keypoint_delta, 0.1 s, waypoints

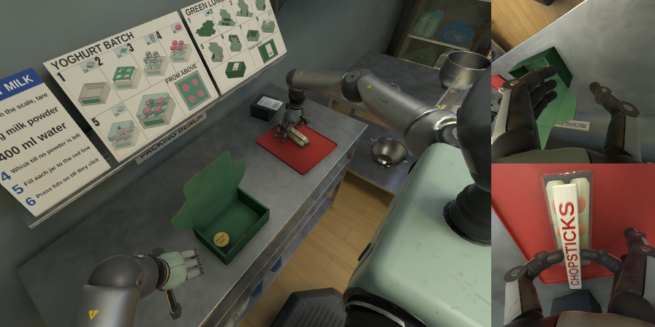R 197 855 943, 1 100 1, -82 1 -58, 22, tips 0 -23 129, 23 82 143, 0 17 131, -23 87 141. L -192 689 236, 9 93 37, -93 20 -29, 52, tips 0 36 145, 23 -34 147, 0 -34 147, -23 -34 147. Base. Camera 886, -3 76 65, 100 4 0

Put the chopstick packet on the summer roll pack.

R500494500507500505493500495t500495500i500505498m500505500r500504497 L499500501496501495504499499t500500500i500500500m500500500r500501500 B500500500
